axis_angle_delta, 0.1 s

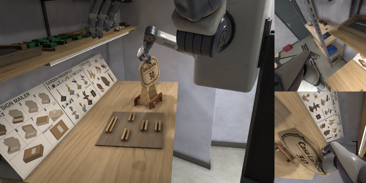R 593 -374 1179, -10 -59 -80, 96 14 -23, 4, tips 15 35 124, 24 54 125, 6 53 125, -10 43 56, -22 42 51. L 313 309 1455, 29 -6 -95, 21 -97 12, 96, tips 15 12 123, 21 -106 124, 4 -106 125, -13 -107 122, -28 -104 102. Base. Camera -92 738 1488, 54 -76 -36, -83 -56 -5

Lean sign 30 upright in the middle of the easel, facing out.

right position: 0.4 -2.1 -4.6; rotation: -0.10 0.65 -0.76 1.4; gripper: 0.0; thumb: -0.1 1.6 -0.6; index: -0.2 -0.7 -0.2; middle: 0.0 -0.9 -0.5; ring: 0.0 -0.1 0.1; little: 0.1 -0.1 0.1
left position: 0.0 0.0 0.0; thumb: 0.0 0.0 0.0
base: 0.0 0.0 0.0
